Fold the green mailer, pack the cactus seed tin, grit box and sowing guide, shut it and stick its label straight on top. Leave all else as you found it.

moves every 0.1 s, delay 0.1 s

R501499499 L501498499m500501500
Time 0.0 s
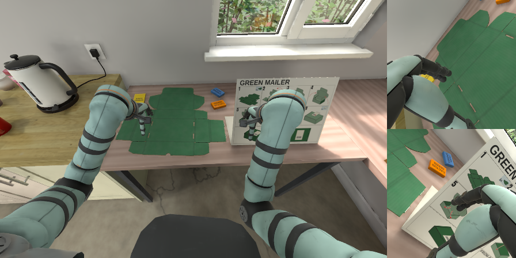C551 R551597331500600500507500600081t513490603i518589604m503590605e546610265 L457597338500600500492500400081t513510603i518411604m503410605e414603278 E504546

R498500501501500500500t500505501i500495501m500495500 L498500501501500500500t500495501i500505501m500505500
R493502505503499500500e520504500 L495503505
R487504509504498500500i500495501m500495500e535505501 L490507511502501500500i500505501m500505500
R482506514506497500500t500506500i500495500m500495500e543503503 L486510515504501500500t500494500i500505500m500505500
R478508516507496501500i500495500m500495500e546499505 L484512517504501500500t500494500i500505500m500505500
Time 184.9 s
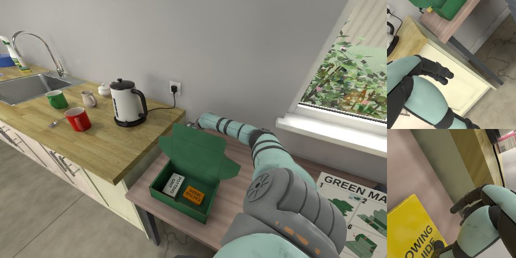C538 R506638413508596527409495542033t513510597i513573605m505537557e567577337 L389613231500600500451500413075t513504604i518417606m504417605e398571143 E453535

R500482499t500498495i500502493
R500485499t500499494i500502493m500500504
R501489499t500503496i500498494
R501494499t500504498i500496494
Rt500504499i499495495
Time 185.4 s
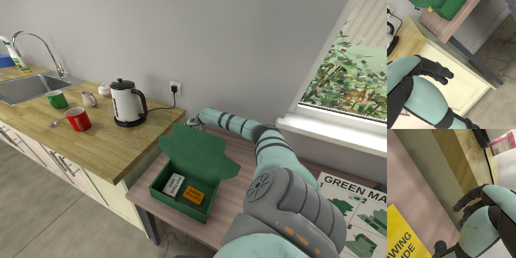C538 R506630413508596527409495542033t513509592i513573596m505536562e569573337 L389613231500600500451500413075t513504604i518417606m504417605e398571143 E453535

R500498499i500496497
Rt501506499i500496498
Ri501496500
Ri501495500
Ri500495500
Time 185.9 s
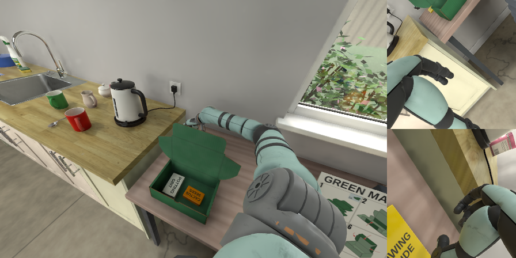C538 R506630413508596527409495542022t514516590i513566591m505536562e569573337 L389613231500600500451500413075t513504604i518417606m504417605e398571143 E453535

Ri500495500
Rt500499500i501495500
Rt499496500i500495500
Ri500495500
Ri501495500
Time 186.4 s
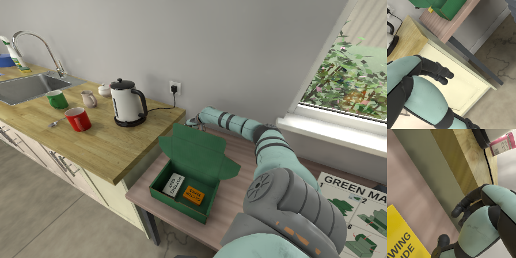C538 R506630413508596527409495542020t513515590i514558592m505536562e569573337 L389613231500600500451500413075t513504604i518417606m504417605e398571143 E453535

Ri501495500
Rt500499500i500495500
Ri500495500
Ri500495500
Rt500499500i501495500
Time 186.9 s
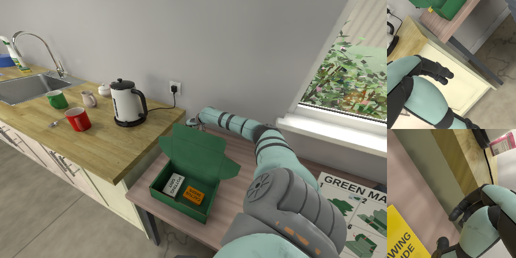C538 R506630413508596527409495542018t513513590i515551592m505536562e569573337 L389613231500600500451500413075t513504604i518417606m504417605e398571143 E453535

Ri501495500
Ri501495500
Ri500499499
Rt500504500i500497498m500500499
Rt500502500i500497500m500500501
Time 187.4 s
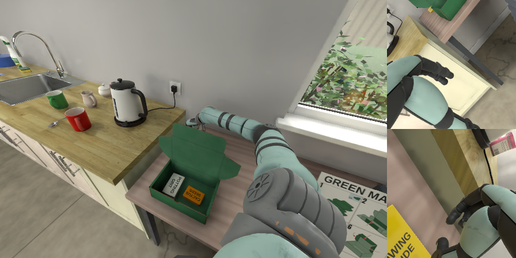C538 R506630413508596527409495542016t513512590i516545591m505536562e569573337 L389613231500600500451500413075t513504604i518417606m504417605e398571143 E453535

Rt500504500
Rt501504500m500500501
Rt501504500
Rt501505500
Rt501505500
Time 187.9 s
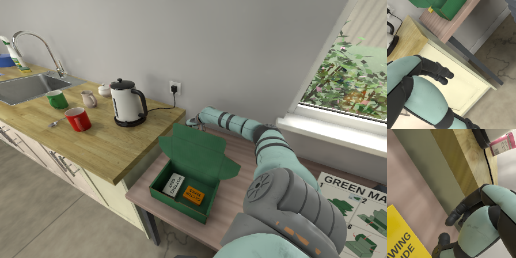C538 R506630413508596527409495542008t514519590i516542592m505536563e569573337 L389613231500600500451500413075t513504604i518417606m504417605e398571143 E453535

Rt501505500
Rt500505500
Rt500505500
Ri499509500
R503500498499500500500t500497500i498515500
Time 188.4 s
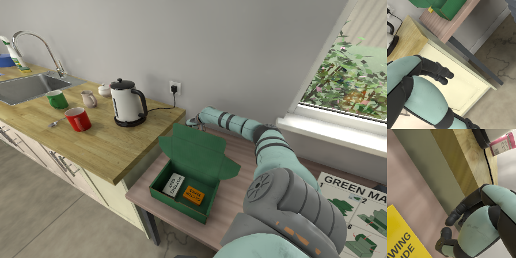C538 R506630413508596527409495542000t515526591i516542592m505536563e569573337 L389613231500600500451500413075t513504604i518417606m504417605e398571143 E453535

R506503497498501500500t499490501i498517500
R508506495497502501500t499485501i498518500
R510509494496502501500t498485503i498518504
R511510494495502501500t499485508i499518510
R512510494495502501500t500485511i500515512
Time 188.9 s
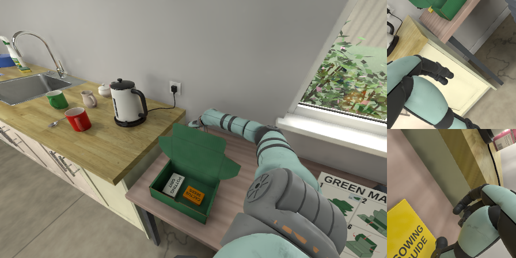C538 R510634411507597521411497545029t513511593i513570595m505536563e571574337 L389613231500600500451500413075t513504604i518417606m504417605e398571143 E453535

R511509494495502501500t502486510
R511509494495502500500t500492505
R509507495497502500500i500502501
R506504496498501500500t499499500
R504501497
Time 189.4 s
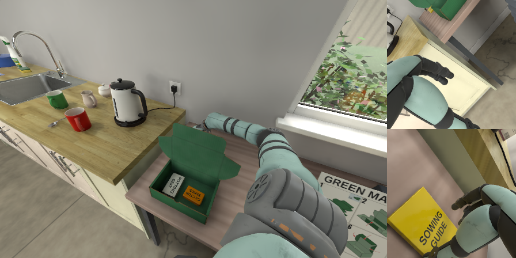C538 R515640408507599513412500548051t513496605i513583605m505536563e572575335 L389613231500600500451500413075t513504604i518417606m504417605e398571143 E453535

hold
hold
hold
R500504500
R499509500
R500508499
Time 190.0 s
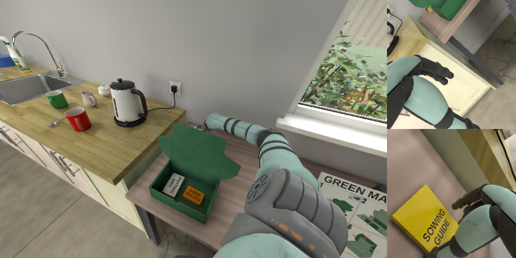C538 R516641408507599513412500548052t513495605i513584605m505536563e572576335 L389613231500600500451500413075t513504604i518417606m504417605e398571143 E453535

R500505499t500502500i500497500
R500502499500500501500t500506497i500492493
R501500499t500510491i500488487
R501499499501500502500t500511488i500490487
R501499499502500503500t501516497i500491503m500500499
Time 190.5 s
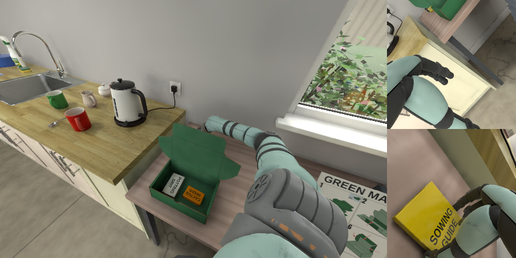C538 R516645408506599512412500548045t513499602i513577599m505536563e571579334 L389613231500600500451500413075t513504604i518417606m504417605e398571143 E453535

R501500499t500517506i501485510m500500497
R501502499501500502500t500507508i502487509
Rt499506505i502483503m500500497
Rt500510502i502482500m500500497
Rt500514501
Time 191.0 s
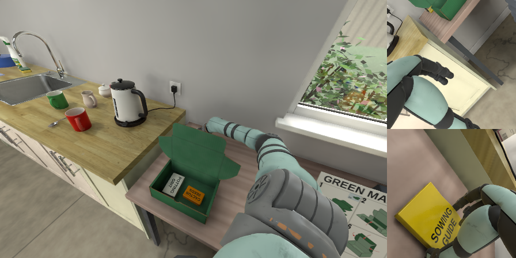C538 R516644408502599515412495548043t513501603i513578604m505536560e572580334 L389613231500600500451500413075t513504604i518417606m504417605e398571143 E453535

Rt501516499i501483498m500500498
Rt501518498i501482498m500501498
hold
Rt501520499i501480498
R500501500499500499500
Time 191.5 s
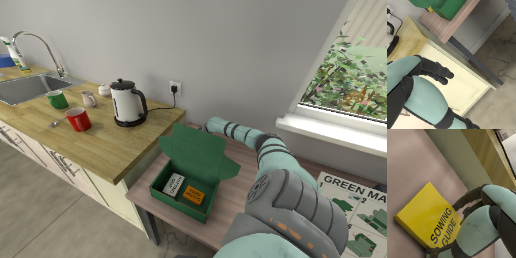C538 R516644408503599515412495548043t513502603i513577603m505537556e572580334 L389613231500600500451500413075t513504604i518417606m504417605e398571143 E453535

R500502500498500497500t501521498i501477498m500500499
R500501500498500497500
R500501499499500497500t501523498i502475498m500500498
R500500499499501498500t501524497i502474497
R501500499t501525497i502473497
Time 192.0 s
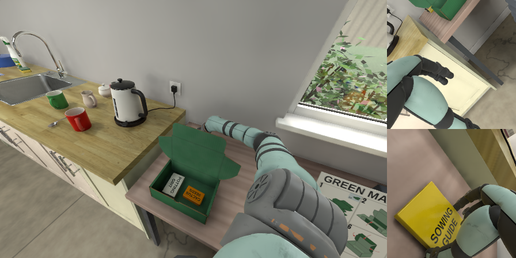C538 R516645408506599512412500548043t513502604i512577603m505537555e571579335 L389613231500600500451500413075t513504604i518417606m504417605e398571143 E453535

R501500499500500500500t501526497i502472496
Rt501527497i502471496m500500499
hold
hold
hold
R500501499
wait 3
Rt501521498i503478498
R501500500t500516499i502482499
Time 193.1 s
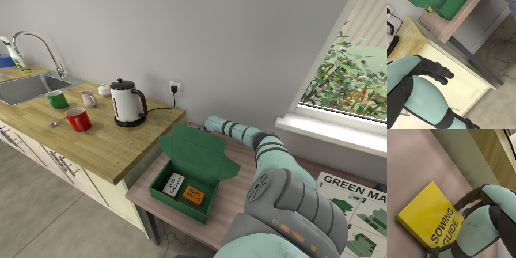C538 R516645408508599512413502548043t513502604i512577603m505537553e570579335 L389613231500600500451500413075t513504604i518417606m504417605e398571143 E453535

R501499500t500512499i502486500
R501498499t499509499i501488500
R500497499t499507499i501490500
R500494499t499505500i500491501
R500491499t500504500
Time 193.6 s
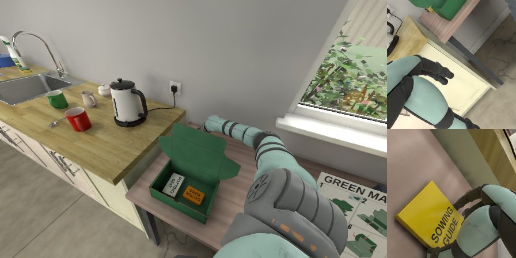C538 R516645408508599511413501548043t513502603i513579603m505537553e570578335 L389613231500600500451500413075t513504604i518417606m504417605e398571143 E453535

R501489499t500503500i500492501
R501488499
R500488499i500496500m500500501
R500488499i500498500
R500488499
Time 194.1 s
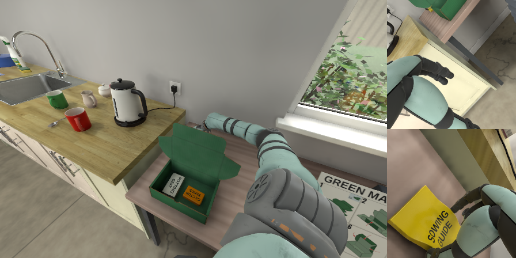C538 R516640408508599512412501548041t512502603i513574603m505537553e572575335 L389613231500600500451500413075t513504604i518417606m504417605e398571143 E453535

R501492499t501502500m500500501
hold
hold
Rm500500501
R500497499
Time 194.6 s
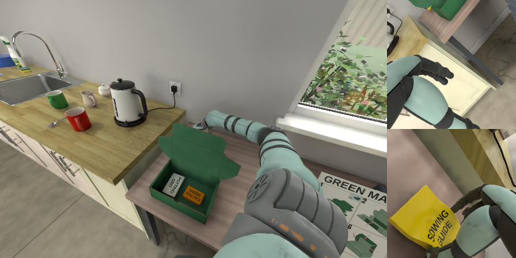C538 R516637408508599512412501548041t513503603i513575603m505537555e573574335 L389613231500600500451500413075t513504604i518417606m504417605e398571143 E453535

R500490499
R501482498
R505475494500501500500
R511469490500502500500
R516469485500503501500
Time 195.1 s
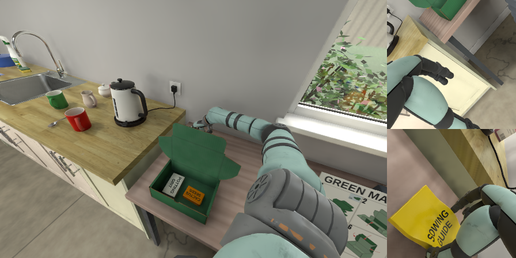C538 R517631407508599512413501549041t513503603i513575603m505537555e576569335 L389613231500600500451500413075t513504604i518417606m504417605e398571143 E453535

R519471481500504501500
R520472480500505501500t499501500
R519474480500505501500
R515479483500503500500e506454491
R511484488499502500500t500502500
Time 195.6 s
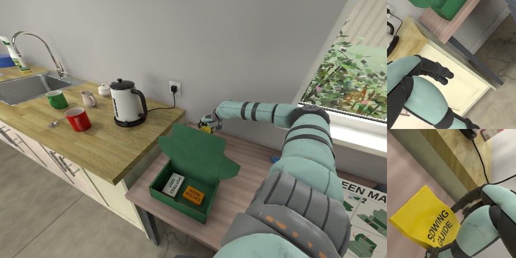C538 R526616398508599512417500556041t513502603i513575603m505537555e588547329 L389613231500600500451500413075t513504604i518417606m504417605e397571143 E453535

R506491494
hold
R501499499500500500500
hold
hold
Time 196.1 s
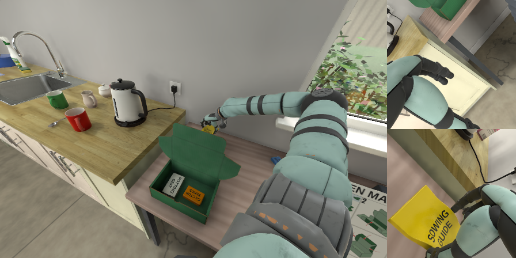C538 R529612395508599511418500557041t513502603i513575603m505537555e588537328 L389613231500600500451500413075t513504604i518417606m504417605e398571143 E453535

hold
hold
B501502497
R500498499 B503506488
B506512476
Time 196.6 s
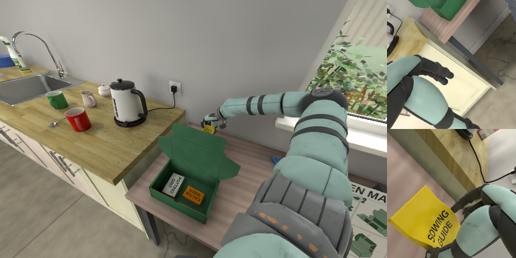C538 R529612395508599511418500557041t513502603i513575603m505537555e587537328 L389613231500600500451500413075t513504604i518417606m504417605e397571143 E453535

B509519464
B511525453
R498497497 B514530443
Rt501502500 B517534436
B519537430
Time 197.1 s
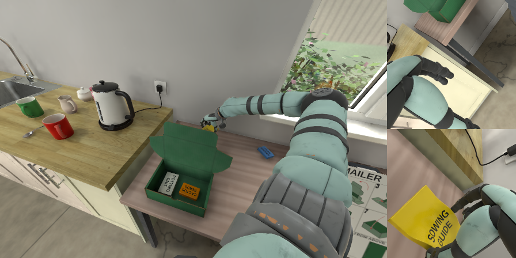C538 R528612395508599511418500557041t513502603i513575603m505537555e587536328 L389613231500600500451500413075t513504604i518417606m504417605e397571143 E453535

B520538426
Rt500502500 B520538425
B519538426
B518537429
B517534434
